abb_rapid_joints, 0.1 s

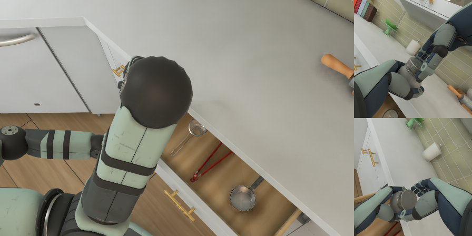R joints 159 27 3 127 28 9 -4, 467 -315 1033, -1 0 -100, 95 -31 -1, 60, tips 13 3 104, 18 75 105, 3 76 106, -10 76 102. L joints 59 -17 74 66 -36 38 -31, 468 -336 995, 18 -98 -4, -98 -18 1, 29, tips 12 -18 103, 18 -65 104, 4 -54 104, -10 -58 102. Torso joints 763. Camera -26 -405 1758, 49 8 -87, 3 -100 -8
T_ROB_R: MoveAbsJ [159.5,27.1,3.2,127.4,27.9,9.0,-3.6], vmax, fine, tool0;
T_ROB_R: g_MoveTo 60.0;
T_ROB_R: Set_thumb [12.6,2.8,104.2];
T_ROB_R: Set_index [17.6,75.4,105.1];
T_ROB_R: Set_middle [3.0,75.6,105.5];
T_ROB_R: Set_ring [-10.4,75.9,102.1];
T_ROB_L: MoveAbsJ [58.6,-17.5,74.0,65.8,-35.9,37.7,-31.1], vmax, fine, tool0;
T_ROB_L: g_MoveTo 28.8;
T_ROB_L: Set_thumb [11.9,-18.0,103.5];
T_ROB_L: Set_index [17.6,-65.0,104.1];
T_ROB_L: Set_middle [3.7,-53.9,104.3];
T_ROB_L: Set_ring [-10.3,-58.4,102.2];
Set_torso [763.3];

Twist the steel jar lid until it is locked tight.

T_ROB_R: MoveAbsJ [163.0,36.9,-1.5,125.0,18.6,3.5,-32.6], vmax, fine, tool0;
T_ROB_R: g_MoveTo 59.7;
T_ROB_R: Set_index [17.6,75.2,105.2];
T_ROB_R: Set_middle [3.1,75.8,105.0];
T_ROB_R: Set_ring [-10.6,75.3,102.1];
T_ROB_L: MoveAbsJ [58.7,-17.4,74.1,66.0,-35.8,37.8,-31.1], vmax, fine, tool0;
T_ROB_L: g_MoveTo 13.6;
T_ROB_L: Set_thumb [12.9,-31.4,100.9];
T_ROB_L: Set_index [16.6,-55.0,103.1];
T_ROB_L: Set_middle [4.3,-50.8,103.3];
